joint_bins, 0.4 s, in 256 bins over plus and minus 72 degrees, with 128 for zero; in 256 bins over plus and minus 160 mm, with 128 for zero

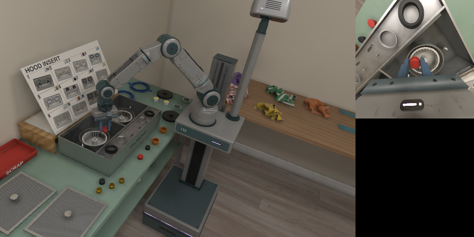R joints 50 40 12 90 -9 50 -89, 479 -379 988, 1 0 -100, 81 -59 0, 28. Torso joints 591. Base. Camera 1362 277 1834, -79 -26 -56, -41 90 16

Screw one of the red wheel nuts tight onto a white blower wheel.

140 141 141 115 113 132 69 0 128 128 128 128
